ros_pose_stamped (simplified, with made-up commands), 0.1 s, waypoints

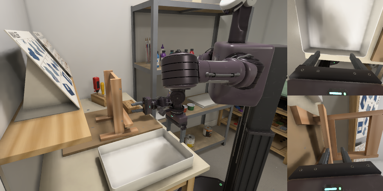R 576 -55 121, 83 56 0, 0 0 100, 36. L 299 154 101, 0 0 -100, 63 -78 0, 100. Base. Camera 294 861 574, 21 -91 -36, -97 -22 -1
right_pose: {position: {x: 0.5759, y: -0.0547, z: 0.1210}, orientation: {x: 0.332, y: 0.625, z: 0.625, w: 0.330}}
right_gripper: {position: 0.0364}
left_pose: {position: {x: 0.2994, y: 0.1543, z: 0.1013}, orientation: {x: -0.942, y: -0.335, z: 0.000, w: 0.002}}
left_gripper: {position: 0.0996}
base: {forward: 0.0000, left: 0.0000, turn_left: 0.000}

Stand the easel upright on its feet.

right_pose: {position: {x: 0.5646, y: -0.0628, z: 0.1261}, orientation: {x: 0.331, y: 0.625, z: 0.626, w: 0.330}}
left_pose: {position: {x: 0.2994, y: 0.1542, z: 0.1006}, orientation: {x: -0.942, y: -0.335, z: 0.003, w: -0.001}}
base: {forward: 0.0002, left: 0.0001, turn_left: 0.001}
